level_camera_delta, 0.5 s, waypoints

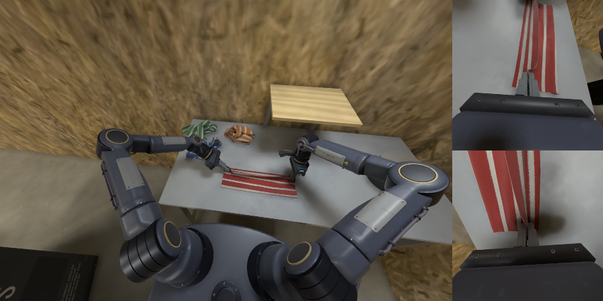R 340 704 370, -3 97 -23, 13 24 96, 2. L 3 697 420, 73 63 -26, -13 -24 -96, 2. Base. Head 8 52. Camera 729, 0 79 61, 100 0 0

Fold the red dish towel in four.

R500500501487500501498 L501500501488500504498 B500500500 E499500
